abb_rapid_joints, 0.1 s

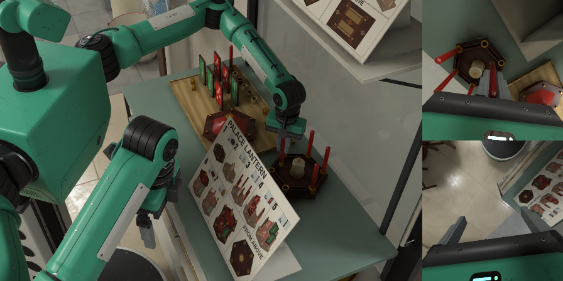R joints 100 47 -65 117 -68 115 -104, 456 -208 1308, 0 0 -100, 0 100 0, 110. L joints 98 54 -113 96 93 -73 124, 605 345 1012, 0 0 -100, -99 12 0, 13. Torso joints 741. Base. Camera 733 -708 2064, -23 68 -70, 95 31 -2
T_ROB_R: MoveAbsJ [99.8,46.6,-65.4,116.5,-68.4,114.5,-103.8], vmax, fine, tool0;
T_ROB_R: g_MoveTo 110.0;
T_ROB_L: MoveAbsJ [97.9,54.0,-112.6,96.4,92.7,-73.1,124.2], vmax, fine, tool0;
T_ROB_L: g_MoveTo 12.8;
Set_torso [740.6];
Set_base [0.0,0.0,0.0];

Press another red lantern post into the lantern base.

T_ROB_R: MoveAbsJ [99.8,46.6,-65.4,116.6,-68.3,114.5,-103.8], vmax, fine, tool0;
T_ROB_L: MoveAbsJ [95.1,48.7,-111.6,92.6,92.3,-71.5,126.0], vmax, fine, tool0;
T_ROB_L: g_MoveTo 0.0;
Set_base [0.1,-0.1,0.0];
